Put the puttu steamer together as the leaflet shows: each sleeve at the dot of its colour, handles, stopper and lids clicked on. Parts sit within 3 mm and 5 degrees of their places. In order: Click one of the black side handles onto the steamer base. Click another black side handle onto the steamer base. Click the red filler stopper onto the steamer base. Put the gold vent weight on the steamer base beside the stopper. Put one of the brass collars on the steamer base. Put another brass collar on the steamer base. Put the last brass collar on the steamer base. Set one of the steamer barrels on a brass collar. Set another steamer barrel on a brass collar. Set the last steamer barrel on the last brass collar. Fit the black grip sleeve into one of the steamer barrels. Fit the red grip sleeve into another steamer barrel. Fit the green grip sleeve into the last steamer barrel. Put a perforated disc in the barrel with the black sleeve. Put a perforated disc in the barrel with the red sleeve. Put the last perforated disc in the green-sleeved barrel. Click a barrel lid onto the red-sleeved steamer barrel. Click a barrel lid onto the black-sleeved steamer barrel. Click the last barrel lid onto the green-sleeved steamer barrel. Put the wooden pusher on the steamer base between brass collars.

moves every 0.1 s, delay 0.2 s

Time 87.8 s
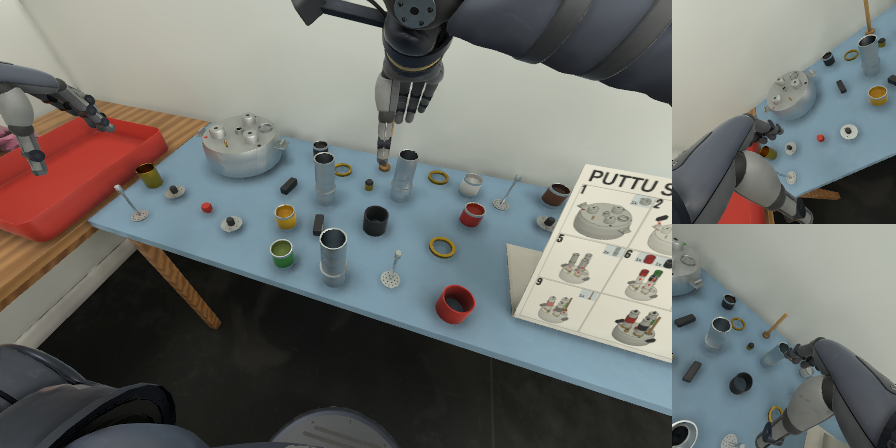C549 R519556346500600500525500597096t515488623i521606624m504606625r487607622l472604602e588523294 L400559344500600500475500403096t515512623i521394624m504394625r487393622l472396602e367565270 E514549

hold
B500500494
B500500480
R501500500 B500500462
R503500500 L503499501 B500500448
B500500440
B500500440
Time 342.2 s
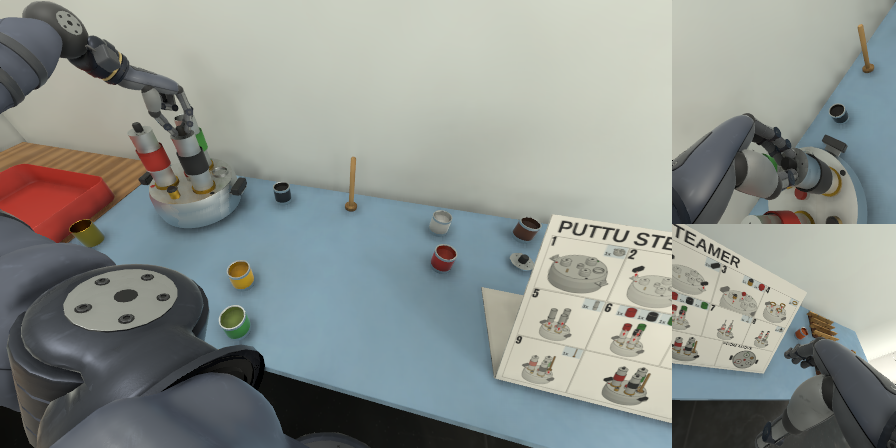C545 R641569245500600500564500577096t515488623i521606624m504606625r487607622l472604602e614552153 L412571399501600501437501423011t515467624i524440625m506441626r490457556l478459551e385539305 E540545

Lt500504500i500496500m500496500
Lt500507500i500493500m500492500r500501504l500501501
Lt500505500l501502505
Lr500501507l500501504
L500498500i499499500m501499500l500501503
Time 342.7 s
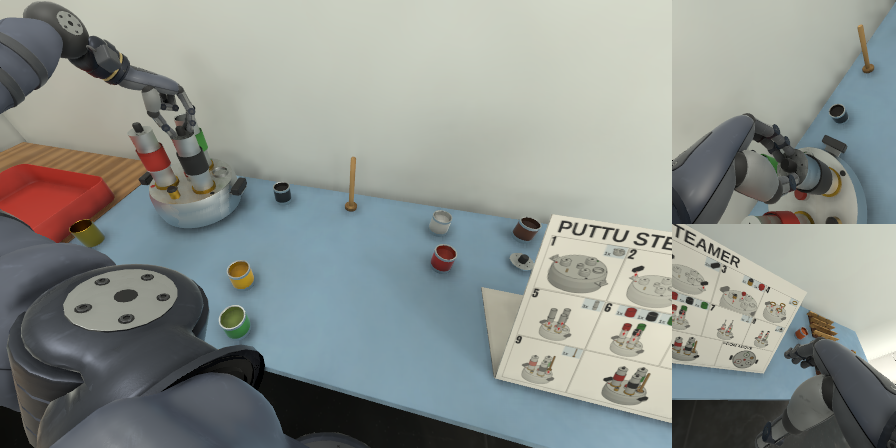C545 R641569245500600500564500577096t515488623i521606624m504606625r487607622l472604602e614552153 L412571399501600501437502423024t515473625i524434625m506434626r490459558l478459552e385539305 E540545

L501486499r500500504l500500502
L506476498500501500500r500500502
L523479495500504500500r500500502l501500502
L541490491500507501500
L552498488500508501500l500500502
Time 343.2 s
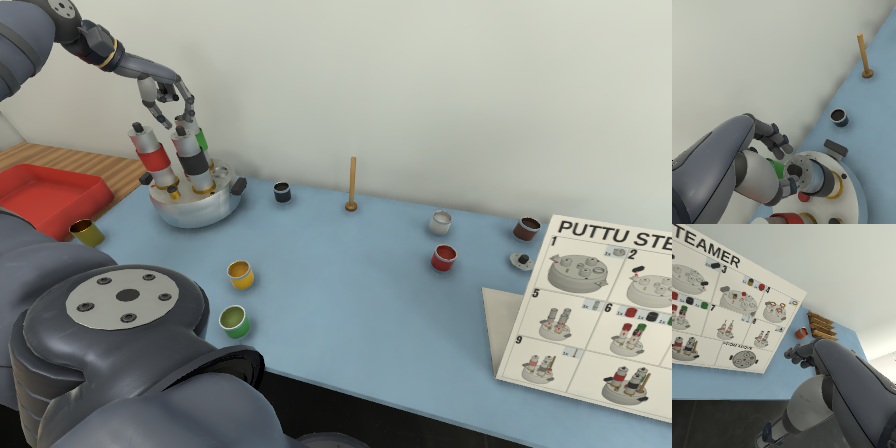C545 R641569245500600500564500577096t515488623i521606624m504606625r487607622l472604602e614552153 L414565399501600501436502423028t514475625i523432625m507432626r490460565l478460557e386538306 E540545

L555502487499508500500
L554505487499508499500
L554506487500508499500
L554507487500508500500
L554508487500508500500
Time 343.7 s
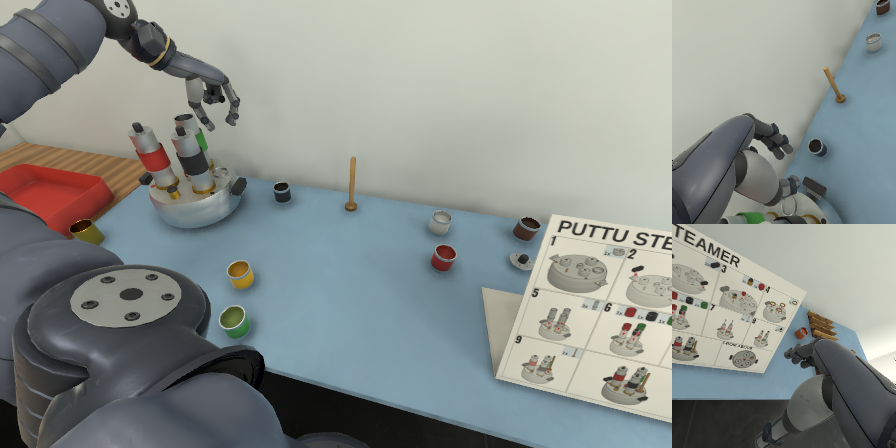C545 R641569245500600500564500577096t515488623i521606624m504606625r487607622l472604602e614552153 L442565392501600500425501434028t514475625i523432625m507432626r490460566l478460559e388539310 E540545

L554508488500508500500
L554508488500509499500
L553510487500509499500
L553510487500508500500
L554510488500508500500
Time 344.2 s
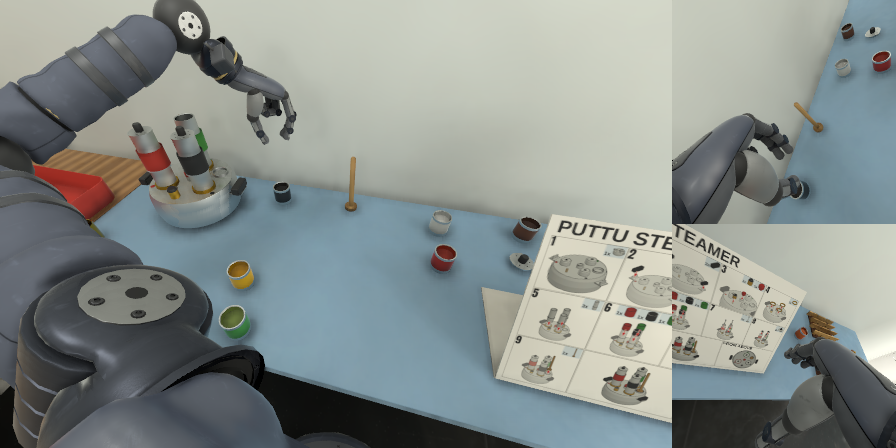C545 R641569245500600500564500577096t515488623i521606624m504606625r487607622l472604602e614552153 L471569385501600500416501446028t515475625i523432625m507432626r490460566l478460559e394546321 E540545

L554510488500508500500
L554510487500508500500
L553511487500508500500
L553511487500508500500
L553511487500508500500
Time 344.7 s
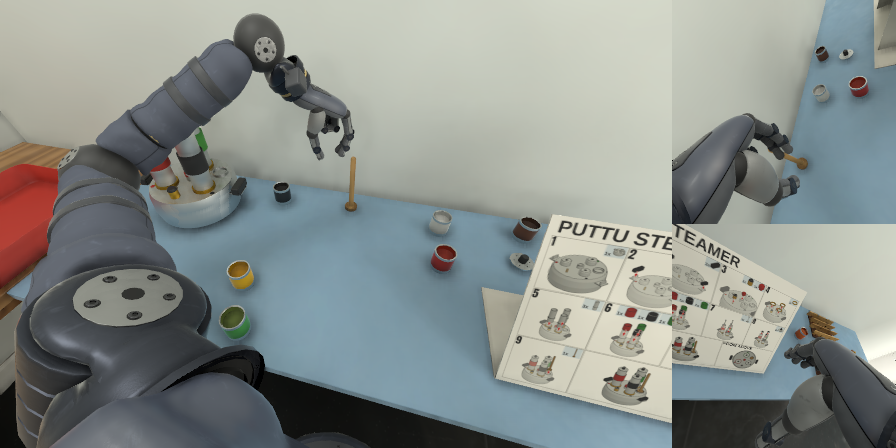C545 R641569245500600500564500577096t515488623i521606624m504606625r487607622l472604602e614552153 L500575379500600500409500459028t515475625i523432625m507432626r490460566l478460559e411561339 E540545

L554512488500508499500
L553512488500508499500
L553512487500508500500e544507512
L553512487500508500500e545507509
L553513487501508500500e546508506
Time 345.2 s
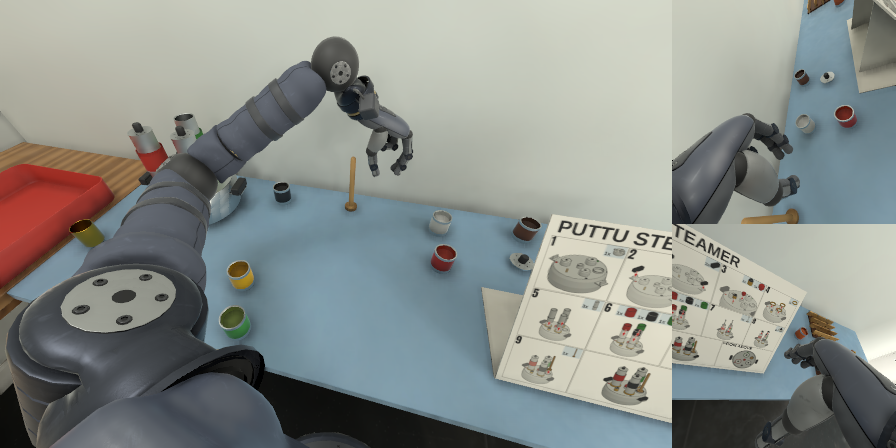C545 R641569245500600500564500577096t515488623i521606624m504606625r487607622l472604602e614552153 L529581372500600499404500474028t515475625i523432625m507432626r490460566l478460559e435572350 E540545

L552514487501508500500
L552514488500508499500
L552514488500508499500
L552514487500508499500
L552515487500508500500
